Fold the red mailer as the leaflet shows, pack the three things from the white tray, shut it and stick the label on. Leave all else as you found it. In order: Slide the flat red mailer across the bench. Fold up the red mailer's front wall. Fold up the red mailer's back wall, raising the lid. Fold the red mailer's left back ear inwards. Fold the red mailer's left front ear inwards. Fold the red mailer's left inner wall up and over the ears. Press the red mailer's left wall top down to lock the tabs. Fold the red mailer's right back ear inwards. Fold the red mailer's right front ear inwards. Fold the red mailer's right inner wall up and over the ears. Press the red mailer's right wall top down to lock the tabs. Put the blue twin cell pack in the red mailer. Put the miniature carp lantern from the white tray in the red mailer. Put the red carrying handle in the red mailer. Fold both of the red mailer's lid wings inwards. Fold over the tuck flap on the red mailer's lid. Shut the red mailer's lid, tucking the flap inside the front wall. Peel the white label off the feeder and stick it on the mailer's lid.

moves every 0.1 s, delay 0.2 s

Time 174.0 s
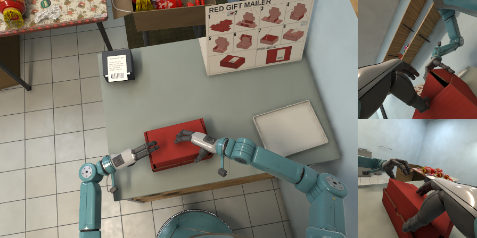C573 R504765300450585482434475571089t512495625i521598625m505601625e609736260 L470761300579545542456589488064t516491622i521412626m504412625e427752211

R501506496490504494500t502501500m499493500
R501506497491503495500m499491501
R500506498492501496500m499491501
R500506499493500496500m499491501
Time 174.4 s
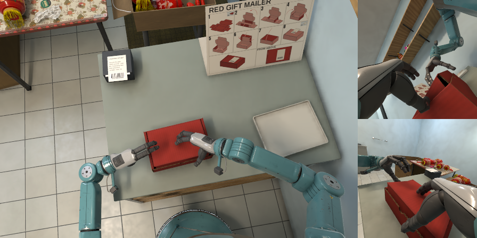C573 R504766298454585474437490577091t515495624i521598625m505603624e607736261 L470761300579545542456589488064t516491622i521412626m504412625e427752211

R500505500494500497500m499492501
R500503501496500498500
Rm498495501
hold
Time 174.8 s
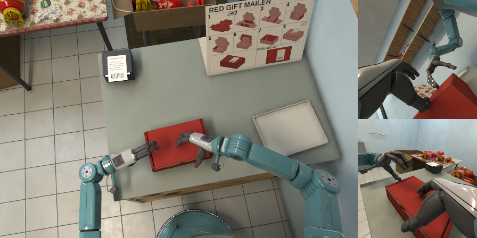C573 R504767298457584467438499578087t515495624i521598625m505597625e605736263 L470761300579545542456589488064t516491622i521412626m504412625e427752211

Rm498497500 Lt503515498
Rt500501500i500499500m499496500 Lt502514500m500501500
R503494499t500507500i500493500m499493500 L496495498499499499500t500502502i500506500m500507500
R507481499t500512500i500488500m500488500 L489481495498497500500t499495503i500511500m500512500
R509474502502497499500t500512500i500488500m500488500 L485478501498491500500t499492501i500511500m500512500
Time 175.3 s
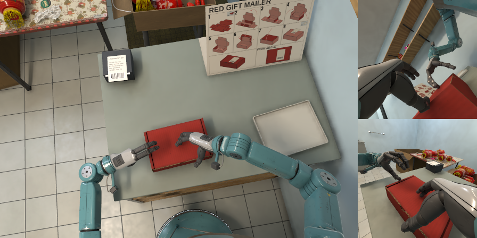C573 R504767298458584466438501578085t515496624i521597625m504595625e605735264 L470761300579545542456589488064t516492622i521412626m504412625e427752211

R510477505505493499500t500511500i500488500m500488500 L483487511497486500500t499492501i500512500m500512500
R511484510508490498500t500511500i500488500m500488500 L483496518496483500500t500492500i500511500m500510500
R512489514510488498500t500510500i500488500m500489500 L483498521495482501500t500490500i500506500m500505500
R512491515511486498500t500510500i500495500m500494500 L484498520495482501500t500490500i500504500m500503500e497499493
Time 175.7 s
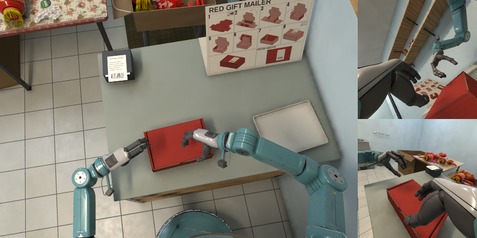C573 R508758299462587468433498574054t515511625i521581626m504579626e608731266 L463755302571548552458588477043t515486625i521427626m504428625e424752205

R512492516512485498500t500504500i500495500m500497500 L483498520495482501500t500496499i500505499m500503499
R512493516512486498500t500504499i500495499m500497499 L484498520495482501500t500501500i500501500m500501500
R512493516512486498500t500499500i500499500m500499500 L484498521495482501500t500499500
R513493515512486498500t500501500i500499500 L485499521495482502500t501490498i500505498m500502499
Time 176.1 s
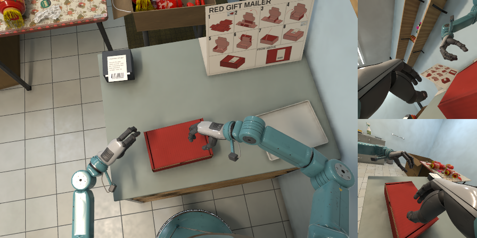C573 R514754306471593476419489557035t515521625i521572625m504570625e610725270 L456754312555553565465584460027t515476624i521434625m504433625e423751203

R513493515512486497500t501511498i500493499m500497499 L486499522496482502500t500497500i500499500m500499500
R511493514511487498500t500503500i500499500m500501500 L489500523496484501500
R508495511509490498500m500501500 L490501523497487501500m500499501
R507496510507491498500 L490501523498489501500i500499500
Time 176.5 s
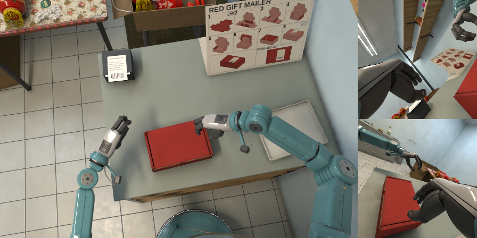C573 R520751313478597488408484536026t516527623i521566625m504568625e611721272 L449754322535559572476580446023t516472624i521435625m504433625e420750204

R509496510508490498500i500502500 L491500528498488501500e518506520
R511494513510488498500 L490501538496485501500
R510495512509490499500 L488506546494482501500
R505497506505495500500 L488508549494482501500
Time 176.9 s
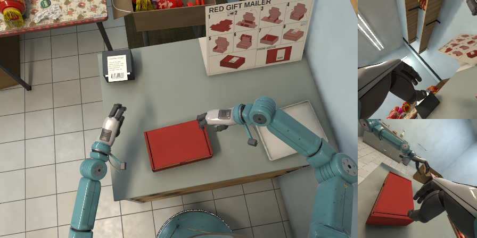C573 R524749318482598497403483520030t515524624i521570625m504570625e611719273 L444754334521562576485578440026t515474624i521433625m504433625e418747211

L488508549494482501500
L489507548494481501500
L494506539495485501500e539479542
L500504520497492501500e518487521
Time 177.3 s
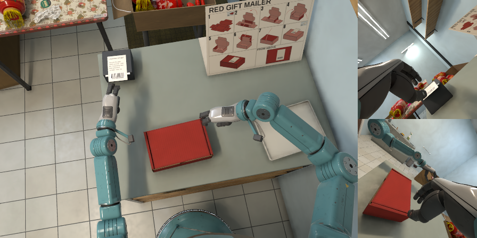C573 R526748321482598503402482511031t515524624i521570625m504570625e612717274 L438757355500568573502573432026t515474624i521433625m504433625e443750230

Le507496506
hold
hold
hold
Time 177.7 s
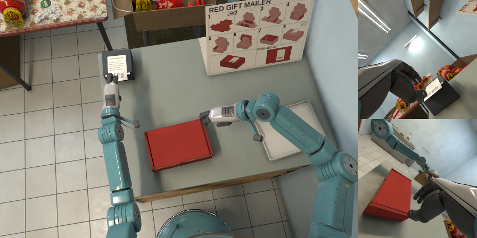C573 R526748320482598503402482512031t515524624i521570625m504570625e612717274 L437757363492570571508571430026t515474624i521433625m504433625e453744241

R500501500 L500502500
R500506500e497509501 L500506500e497506500
R500514501499500499500e494524500 L500515500e494516499
R500521501e493534500 L500522500499500500500e493524499
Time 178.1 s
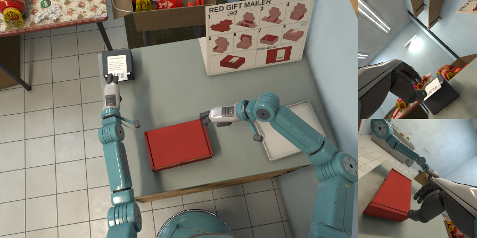C573 R526748321482598503402482512031t515524624i521570625m504570625e612717274 L437758363492571570508571430026t515474624i521433625m504433625e454744241

R499521501e495534500 L500522501e493526499
R500517500e496530500 L500516500e494523500
R500509499501500500500e497521499 L500508500e495515499
R500502499e498509499 L500501500e497505499
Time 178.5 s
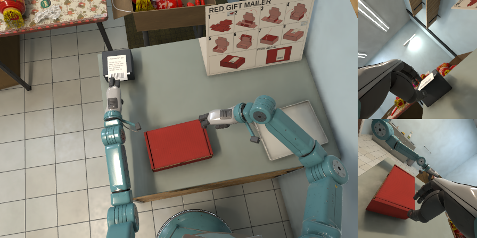C573 R526757321483599502402483512031t515524624i521570625m504570625e609730274 L437767363492571570508570429026t515474624i521433625m504433625e451753241

Le498500499
hold
L500501500
hold
